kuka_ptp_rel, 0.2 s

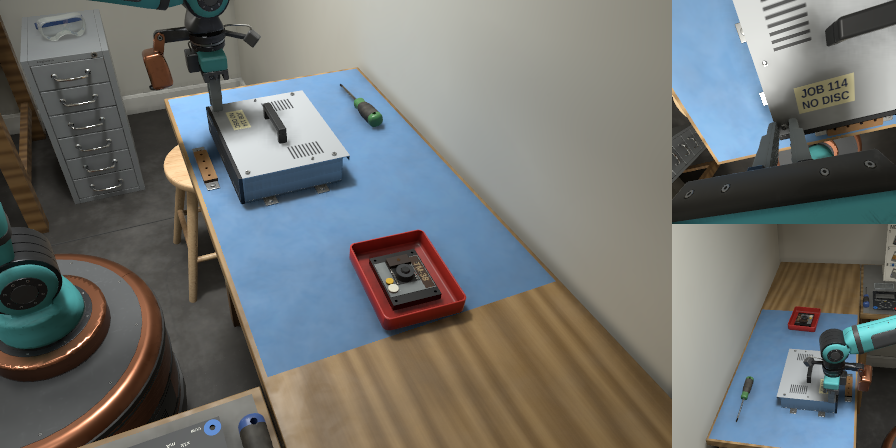R joints -1 -12 119 0 73 -168, 518 5 70, 0 0 -100, -19 -98 0, 15. Camera 195 -957 633, 40 62 -67, 85 -52 3

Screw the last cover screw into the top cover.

PTP_REL {A1 -0.07, A2 -0.04, A3 0.03, A4 0.01, A5 0.02, A6 16.90}
GRIP(0.3)
